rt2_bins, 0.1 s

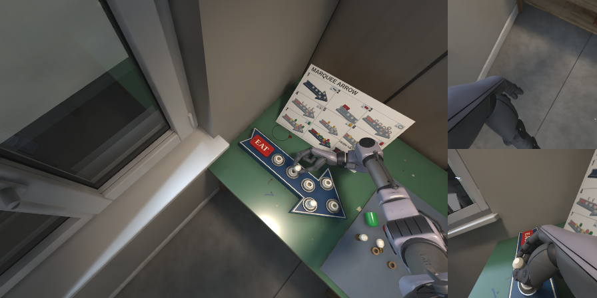R 365 -369 915, -22 81 -55, 97 26 0, 19, tips 15 29 124, 22 63 126, 5 63 125, -12 43 56, -28 41 51. L -168 256 660, -79 -9 -61, -61 -3 79, 96, tips 15 12 123, 26 -105 124, 5 -106 125, -16 -106 122, -40 -102 103. Base. Camera 214 -15 1733, 35 -10 -93, -27 -96 0

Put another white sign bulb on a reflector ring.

0 128 128 127 124 133 128 244 128 128 128 128 128 128 128 128 128 128 128 128 128 128 128 128 128 128 128 128 128 0 128 128 128 128 128 128 128 128 128 128 128 128 128 128 128 128 128 128
